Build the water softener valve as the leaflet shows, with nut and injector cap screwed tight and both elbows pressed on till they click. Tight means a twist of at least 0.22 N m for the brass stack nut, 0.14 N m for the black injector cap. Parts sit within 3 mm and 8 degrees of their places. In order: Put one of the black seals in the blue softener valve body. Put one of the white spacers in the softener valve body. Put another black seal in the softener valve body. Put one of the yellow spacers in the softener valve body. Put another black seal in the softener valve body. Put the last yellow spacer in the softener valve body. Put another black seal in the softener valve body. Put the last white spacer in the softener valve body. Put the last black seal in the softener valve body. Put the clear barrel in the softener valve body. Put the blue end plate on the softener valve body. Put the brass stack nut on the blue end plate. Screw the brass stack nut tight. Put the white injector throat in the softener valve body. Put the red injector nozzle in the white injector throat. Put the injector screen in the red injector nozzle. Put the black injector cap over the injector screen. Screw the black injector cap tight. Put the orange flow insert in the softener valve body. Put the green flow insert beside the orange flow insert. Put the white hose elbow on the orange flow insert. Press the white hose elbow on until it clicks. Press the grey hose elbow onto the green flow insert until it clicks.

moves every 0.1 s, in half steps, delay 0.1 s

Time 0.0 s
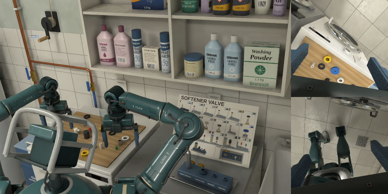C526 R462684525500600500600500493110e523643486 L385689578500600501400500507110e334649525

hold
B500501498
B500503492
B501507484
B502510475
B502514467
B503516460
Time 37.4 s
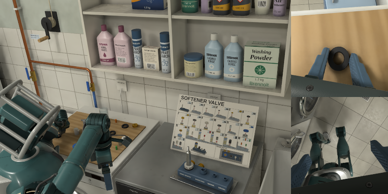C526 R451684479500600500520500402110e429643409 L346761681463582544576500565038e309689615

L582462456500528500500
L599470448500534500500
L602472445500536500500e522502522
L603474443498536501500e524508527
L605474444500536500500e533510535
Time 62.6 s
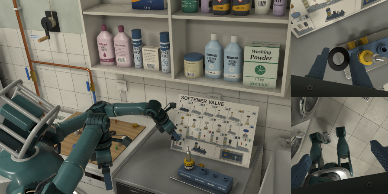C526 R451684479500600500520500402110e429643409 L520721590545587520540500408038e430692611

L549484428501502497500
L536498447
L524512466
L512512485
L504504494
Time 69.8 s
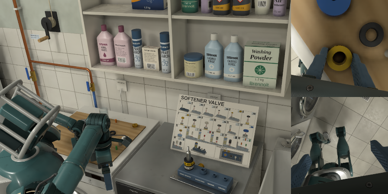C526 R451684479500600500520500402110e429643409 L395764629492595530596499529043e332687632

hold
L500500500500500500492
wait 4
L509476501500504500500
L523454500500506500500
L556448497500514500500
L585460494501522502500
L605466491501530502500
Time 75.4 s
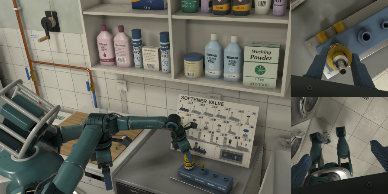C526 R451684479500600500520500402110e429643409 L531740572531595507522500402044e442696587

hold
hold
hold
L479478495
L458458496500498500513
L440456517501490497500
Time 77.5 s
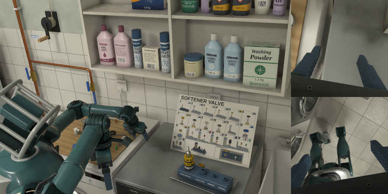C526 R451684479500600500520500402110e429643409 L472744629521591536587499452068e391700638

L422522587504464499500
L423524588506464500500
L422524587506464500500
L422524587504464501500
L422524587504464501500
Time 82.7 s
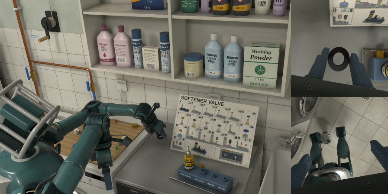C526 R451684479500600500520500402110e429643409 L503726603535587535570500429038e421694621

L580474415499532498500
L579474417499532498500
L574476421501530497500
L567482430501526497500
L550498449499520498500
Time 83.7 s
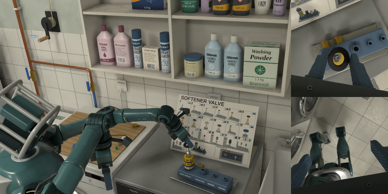C526 R451684479500600500520500402110e429643409 L532720573546587519538500408038e440689593

L500516500
L500532500499498498500
L501540502
L501534502
L500524500
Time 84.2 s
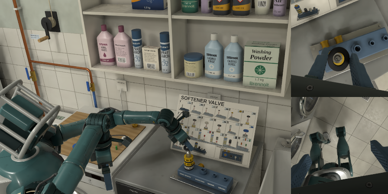C526 R451684479500600500520500402110e429643409 L532725573546587519539499408039e439692594

L500518500500500500504
L500520500500500500504
L500524500
L500528500
L500530500
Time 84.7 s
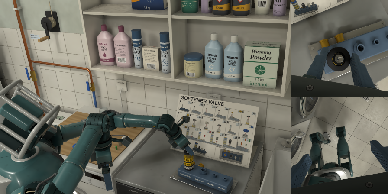C526 R451684479500600500520500402110e429643409 L532731573546586519539499408042e439695594

L500524500
L500512500500500500513
hold
hold
hold
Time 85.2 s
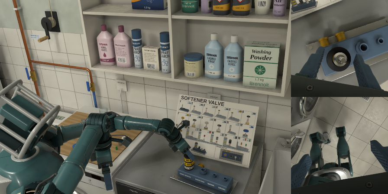C526 R451684479500600500520500402110e429643409 L532736573546586519539499408055e439698595

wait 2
L476478498500498500512
L449458499500496500500
L424450514500490500500
L411462536501484502500
L405478557501478502500
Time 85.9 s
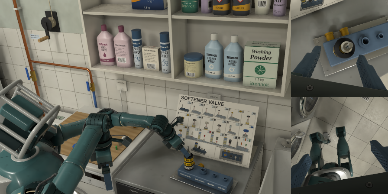C526 R451684479500600500520500402110e429643409 L523729574546586521542499409067e435695602

L407492568499474503500
L411506578499472503500
L415514583501472502500
L420522585501472502500
L423526588501472502500
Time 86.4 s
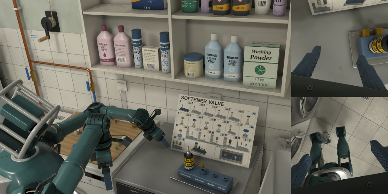C526 R451684479500600500520500402110e429643409 L500727591540586530561499421067e421696621

L425528590498472501500
L427532589500472500500
L429534588501472502500
L432536590501472502500
L434536591501472502500
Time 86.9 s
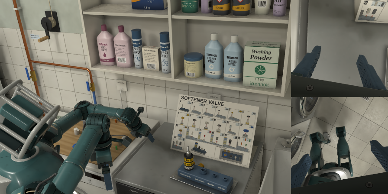C526 R451684479500600500520500402110e429643409 L481735614532586539579499438067e402700634

L436538590500474500500
L436540588500474500500e427496521
L437542588500472500500
L440542589500472500500
L442544588501474502500
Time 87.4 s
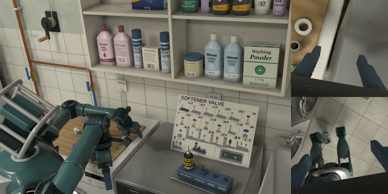C526 R451684479500600500520500402110e429643409 L464745637521586546591499459067e382700640

L446542581501476502500
L454540569500480500500
L464536555500484500500
L474530541500488500500
L486518522
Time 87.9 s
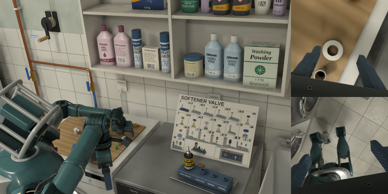C526 R451684479500600500520500402110e429643409 L451756657511587549598499478067e371700641

L494506508500498500500
hold
hold
L502508499
L502518499502498499500
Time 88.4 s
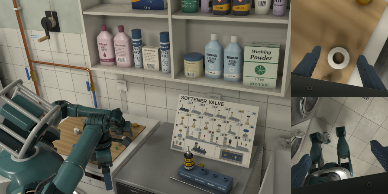C526 R451684479500600500520500402110e429643409 L449758659510587549598500481067e370700641

L502524499
L500522500
L500512500
hold
hold
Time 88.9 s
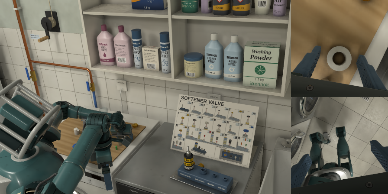C526 R451684479500600500520500402110e429643409 L450763659510586550598499482067e371701641

L500500500500500500469
hold
hold
hold
hold
hold
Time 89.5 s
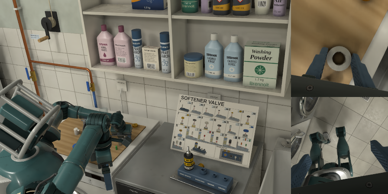C526 R451684479500600500520500402110e429643409 L450763659510586550598499482042e371701641

hold
L500500500500500500493
L500500500500500500504
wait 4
L506474494500502500500
L517450483500506500500
L539440461500512500500
L559448439500516500500
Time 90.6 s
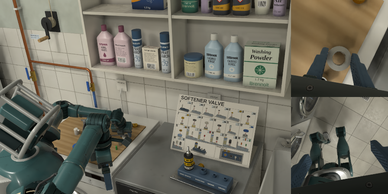C526 R451684479500600500520500402110e429643409 L452756657511586550598499479041e371700641

L573454424500520500500e565502492
L576456420500520500500e570500488
L577458422500522500500e575496484
L577460422500522500500
L576460420500522500500
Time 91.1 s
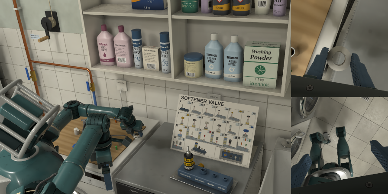C526 R451685479500600500520500402110e429643409 L470744638520586547592500462041e387701639

L577460418500522500500
L577462418500522500500
L576462420500522500500
L576464420499522498500
L578464420499522498500
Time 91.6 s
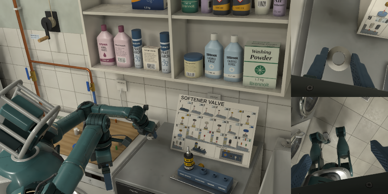C526 R451684479500600500520500402110e429643409 L490734617528586542583500444041e408699630

L577464418500522500500
L577462418500522500500
L577464418499522498500
L577466418499522498500
L577468418499522498500
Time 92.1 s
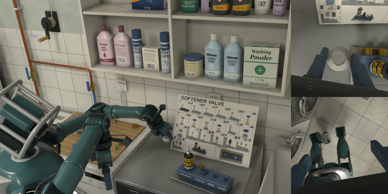C526 R451684479500600500520500402110e429643409 L510725595535587535571500429041e426695615

L575468418501522497500
L573472424501522497500
L563478433500520500500
L548494449500514500500
L532506465499508498500
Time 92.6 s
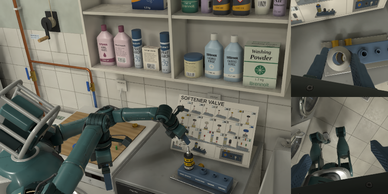C526 R451684479500600500520500402110e429643409 L528718576541587528556500417041e439689594

L516510486499504498500
hold
hold
hold
L500520500
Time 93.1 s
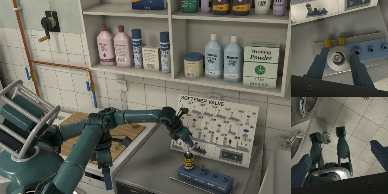C526 R451684479500600500520500402110e429643409 L531719573542587527554499416041e441689588

L500538500
L500542500502500499500
L500532500
L500526500
L500520500
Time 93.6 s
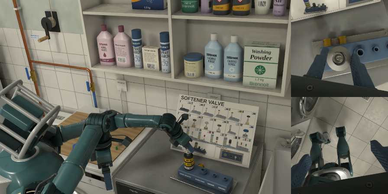C526 R451684479500600500520500402110e429643409 L531727573543586528554500416041e441693590

L500524500
L500528500
L500522500
L500510500500500500514
hold
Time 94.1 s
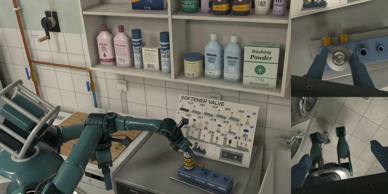C526 R451684479500600500520500402110e429643409 L532733573543586528554500416042e441696590

hold
hold
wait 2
L483480489
L464460483500500500513
L440456493
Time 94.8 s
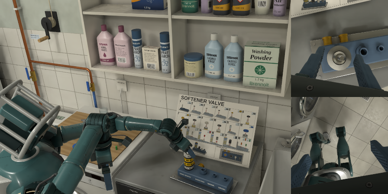C526 R451684479500600500520500402110e429643409 L530732572542586528554500416055e441696591

L424472514499500503500
L413492535499502503500
L407506550499502503500
L405516557497502503500
L404516559497502503500e428508585
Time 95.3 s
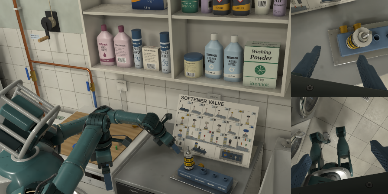C526 R451684479500600500520500402110e429643409 L511726577543586527553500415068e431695609

L404518559499502504500
L406518558499502504500
L406522558499504503500
L406522558499504503500
L407522560499502503500
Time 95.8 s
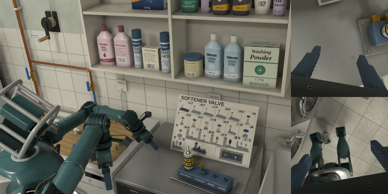C526 R451684479500600500520500402110e429643409 L487731591542587525551500414068e410698629

L409520560499502504500
L406522558
L408522558499502503500
L409524560497502503500
L409524560
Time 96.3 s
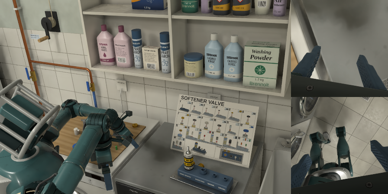C526 R451684479500600500520500402110e429643409 L463736607541588523549500413068e382699640

L409524560499502503500
L410524557499504503500
L409526560
L409526560499502503500e375472463
L409528560499502504500e385476456
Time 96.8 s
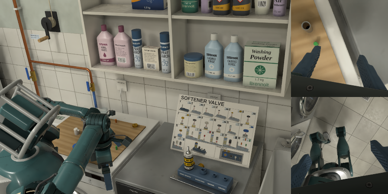C526 R451684479500600500520500402110e429643409 L439743622541589521547500412068e348692639

L412530556
L412532556499502503500
L414534556
L421534553501502502500
L435536544501502502500
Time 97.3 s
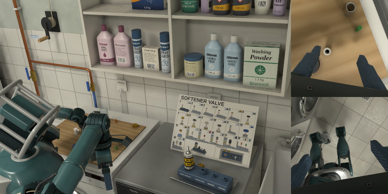C526 R451684479500600500520500402110e429643409 L416751637539590520545500411068e321685625

L452536532
L467532522e485500486
L482520510
hold
hold
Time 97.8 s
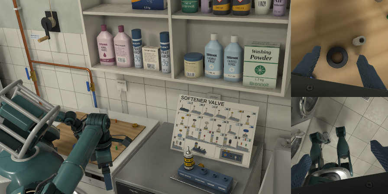C526 R451684479500600500520500402110e429643409 L405759645538590520544501410068e315683619

hold
L503508501498502501500
L503518501
L501522502
L500520500
hold
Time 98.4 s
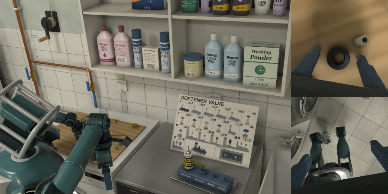C526 R451684479500600500520500402110e429643409 L405762645538591519544500410068e316683620

L500504500
hold
L500500500500500500468
hold
hold
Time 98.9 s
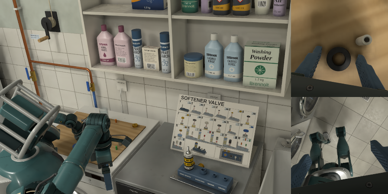C526 R451684479500600500520500402110e429643409 L405763645538590519544500410059e316683621

hold
hold
hold
hold
hold
L500470500
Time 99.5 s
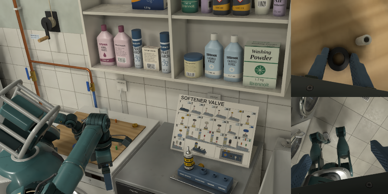C526 R451684479500600500520500402110e429643409 L405763645538590519544500410039e317683621

L500440500500500500496
L500418500e482492479
L505416496e486496484
L530428483500498500500e505502507
L558446467
